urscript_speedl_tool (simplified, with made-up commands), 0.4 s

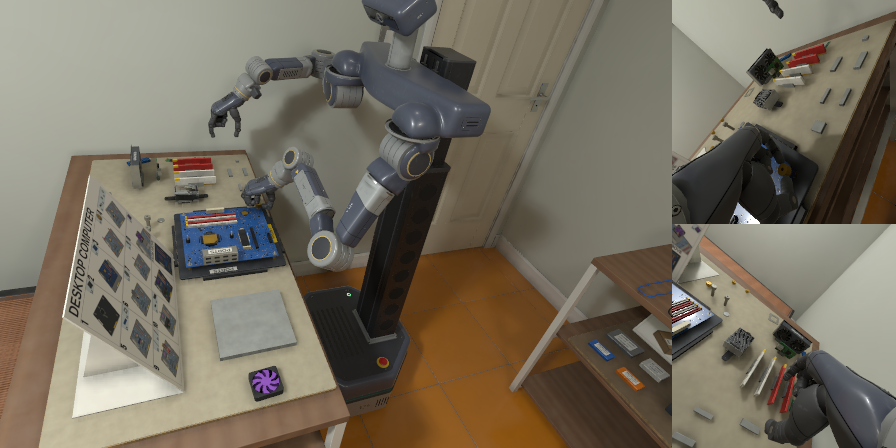R -292 616 1301, 0 100 0, -94 0 -34, 40, tips 15 9 124, 15 84 125, 6 44 74, -10 40 66, -21 39 59. L -147 758 1091, -3 100 0, 98 3 -18, 10, tips 18 -29 106, 18 -64 108, 6 -45 64, -10 -42 57, -22 -41 52. Base. Camera 797, 8 58 81, 99 -14 0

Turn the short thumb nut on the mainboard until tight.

right: speedl(in_tool([0.000, 0.000, 0.000, 0.00, 0.00, 0.00]), a=5)
right: rq_move(148)
right: set_thumb([0.000, 0.000, 0.000])
right: set_index([0.000, 0.000, 0.000])
right: set_middle([0.000, 0.000, 0.000])
right: set_ring([0.000, 0.000, 0.000])
right: set_little([0.000, 0.000, 0.000])
left: speedl(in_tool([-0.036, 0.029, 0.010, -0.07, 0.00, 0.00]), a=5)
left: rq_move(232)
left: set_thumb([0.000, 0.000, 0.000])
left: set_index([0.000, 0.000, 0.000])
left: set_middle([0.000, 0.001, 0.014])
left: set_ring([0.000, 0.002, 0.012])
left: set_little([0.003, 0.009, 0.015])
set_base([0.000, 0.000, 0.000])
